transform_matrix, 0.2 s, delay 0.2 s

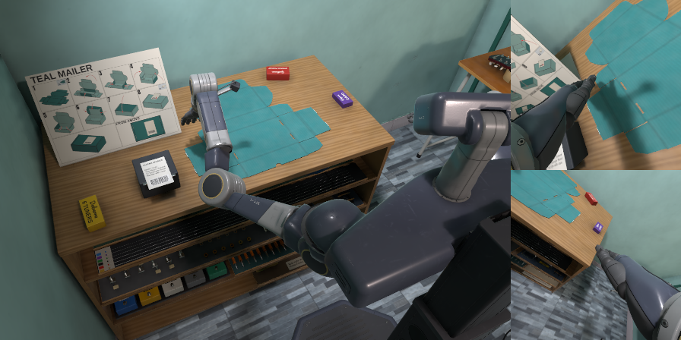R 363 -350 960, 0 0 -100, 100 0 0, 27, tips 56 104 74, 26 141 101, 5 150 106, -17 145 97, -40 122 85. L 669 277 941, -30 -2 -95, -95 -7 31, 28, tips 55 -104 74, 27 -141 100, 4 -154 102, -18 -145 97, -40 -123 85. Base. Camera -250 533 1839, 60 -28 -75, -41 -91 1
right matrix: 0.000 1.000 -0.003 0.363 1.000 0.000 0.001 -0.350 0.001 -0.003 -1.000 0.960; gripper: 0.027; thumb: 0.056 0.104 0.074; index: 0.026 0.141 0.101; middle: 0.005 0.150 0.106; ring: -0.017 0.145 0.097; little: -0.040 0.122 0.085
left matrix: 0.069 -0.950 -0.305 0.669 -0.998 -0.065 -0.022 0.277 0.001 0.306 -0.952 0.941; gripper: 0.028; thumb: 0.055 -0.104 0.074; index: 0.027 -0.141 0.100; middle: 0.004 -0.154 0.102; ring: -0.018 -0.145 0.097; little: -0.040 -0.123 0.085
base: 0.000 0.000 0.000

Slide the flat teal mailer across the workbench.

right matrix: -0.108 0.991 -0.079 0.443 0.994 0.106 -0.023 -0.299 -0.014 -0.081 -0.997 0.955; index: 0.026 0.144 0.097; middle: 0.005 0.153 0.102; ring: -0.017 0.145 0.098
left matrix: 0.070 -0.949 -0.307 0.667 -0.998 -0.064 -0.029 0.278 0.007 0.308 -0.951 0.875; thumb: 0.055 -0.104 0.075; index: 0.027 -0.144 0.096; ring: -0.017 -0.145 0.098
